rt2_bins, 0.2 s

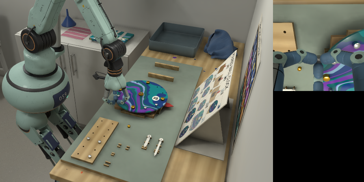R 400 -91 79, 1 -1 -100, 50 87 0, 7, tips 0 -11 132, 10 6 132, -10 6 132. Base. Camera 820 -978 836, -28 77 -58, 93 36 2

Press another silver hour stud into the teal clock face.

0 124 164 128 129 129 128 255 128 128 128 128 128 128 128 128 128 128 128 128
